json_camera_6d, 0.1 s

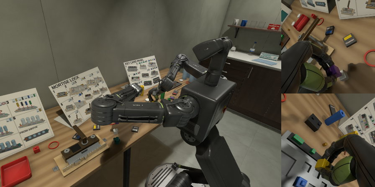R 96 58 1110, 8 78 62, -70 -39 59, 17, tips 15 32 124, 23 63 125, 6 64 125, -10 42 56, -22 41 51. L -145 154 909, -7 86 50, 94 -12 32, 17, tips 16 -31 124, 23 -63 125, 6 -63 125, -10 -43 55, -22 -42 51. Base. Camera 703, 7 -86 -50
{"right": {"position": [0.096, 0.058, 1.110], "rotation": [-0.705, 0.485, -0.518, -0.704, -0.394, 0.591], "gripper": 0.017, "thumb": [0.015, 0.032, 0.124], "index": [0.023, 0.063, 0.125], "middle": [0.006, 0.064, 0.125], "ring": [-0.010, 0.042, 0.056], "little": [-0.022, 0.041, 0.051]}, "left": {"position": [-0.145, 0.154, 0.909], "rotation": [-0.339, -0.493, 0.801, 0.939, -0.116, 0.325], "gripper": 0.017, "thumb": [0.016, -0.031, 0.124], "index": [0.023, -0.063, 0.125], "middle": [0.006, -0.063, 0.125], "ring": [-0.010, -0.043, 0.055], "little": [-0.022, -0.042, 0.051]}, "base": [0.000, 0.000, 0.000]}

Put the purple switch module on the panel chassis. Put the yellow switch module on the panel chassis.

{"right": {"position": [0.094, 0.058, 1.111], "rotation": [-0.704, 0.485, -0.518, -0.705, -0.392, 0.591], "gripper": 0.002, "thumb": [0.017, 0.051, 0.117], "index": [0.022, 0.053, 0.122], "middle": [0.005, 0.055, 0.121], "ring": [-0.011, 0.042, 0.056], "little": [-0.021, 0.041, 0.051]}, "left": {"position": [-0.147, 0.154, 0.911], "rotation": [-0.338, -0.492, 0.802, 0.939, -0.117, 0.324], "gripper": 0.002, "thumb": [0.017, -0.053, 0.116], "index": [0.022, -0.052, 0.122], "middle": [0.006, -0.053, 0.121], "ring": [-0.010, -0.044, 0.055], "little": [-0.022, -0.042, 0.051]}, "base": [-0.002, 0.000, -0.005]}
